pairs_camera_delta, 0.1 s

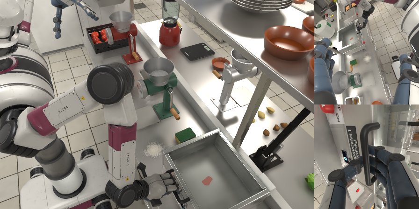R 57 299 834, 69 20 69, 58 -72 -37, 0, tips 0 -10 146, 23 6 147, 0 7 147, -23 7 147. L -292 -284 820, 39 92 -7, -89 40 22, 126, tips 0 76 145, 23 -74 147, 0 -74 147, -23 -74 147. Camera 1020, 0 -68 -73

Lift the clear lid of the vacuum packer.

R: position x=+0 y=-3 z=-3 grip=+1 thumb thumb_x=+0 thumb_y=+13 thumb_z=-8 index index_x=+0 index_y=-5 index_z=-4 middle middle_x=+0 middle_y=-5 middle_z=-4 ring ring_x=+0 ring_y=-5 ring_z=-4 | L: position x=+0 y=+0 z=+0
